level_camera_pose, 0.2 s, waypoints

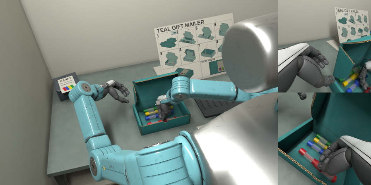R 45 783 701, -10 97 -23, -29 19 94, 4, tips 15 38 123, 21 57 124, 4 58 125. L -108 697 752, 71 70 1, 4 -3 -100, 34, tips 16 -22 124, 21 -71 125, 4 -71 125. Base. Camera 1666, -5 67 74, 100 7 0
R511696425490597477471519594004t500500500i500500500m500500500 L473674438571570501504497400034t500500500i500500500m500500500 B500500500

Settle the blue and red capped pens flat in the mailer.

R511695427489598481471515594003t500502499
